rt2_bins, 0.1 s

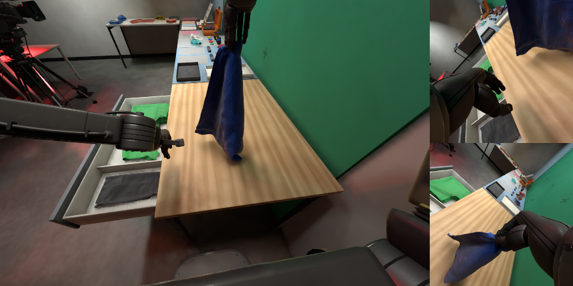R 552 -111 566, 0 0 -100, 100 -1 0, 0, tips 14 38 104, 19 43 106, 3 39 105, -10 38 102, -23 40 92. L 456 102 292, 0 0 -100, -100 0 0, 30, tips 13 -18 104, 17 -61 105, 3 -61 105, -10 -61 102, -23 -63 91. Base. Head -8 48. Camera 132 -11 672, 66 -9 -74, -14 -99 0

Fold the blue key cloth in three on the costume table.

0 131 132 138 128 127 130 253 128 128 128 128 128 128 128 128 128 128 128 128 128 128 128 128 128 128 128 128 128 159 128 128 128 128 128 128 128 128 128 128 128 128 128 128 128 128 128 128 128 128
